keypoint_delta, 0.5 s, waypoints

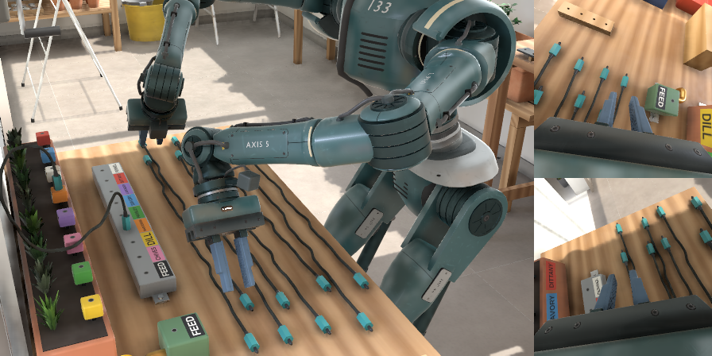R -240 597 1315, -25 79 57, 95 10 29, 24. L -43 615 843, 24 77 -59, -89 -7 -45, 24. Base. Camera 688, 0 46 89, 100 0 0

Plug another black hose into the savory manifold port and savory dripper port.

R496551517494484516492477525 L500532489507487486510482481 B500500500
